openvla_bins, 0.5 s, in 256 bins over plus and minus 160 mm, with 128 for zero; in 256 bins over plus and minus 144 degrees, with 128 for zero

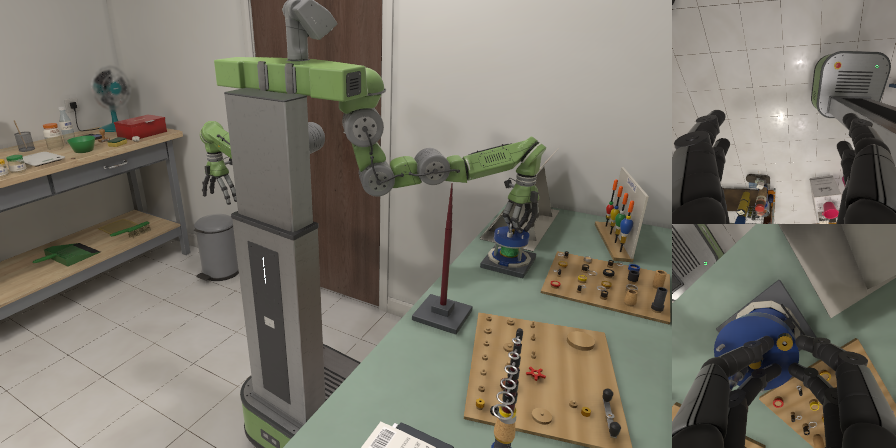R 603 7 1629, 2 91 41, 92 -18 34, 24, tips 18 -19 146, 18 21 146, -18 13 147, -18 -11 147. L -459 -111 1963, 3 91 41, 77 24 -59, 126, tips 18 74 147, 18 -74 147, -18 -74 147, -18 74 147. Base. Camera 820, -3 -91 -41

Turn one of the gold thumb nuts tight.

134 125 131 127 108 119 40 128 130 128 128 124 128 128 128 128 128 128 128 128 128 128 128 128 128 255 128 128 128 128 128 128 128 128 128 128 128 128 128 128 128
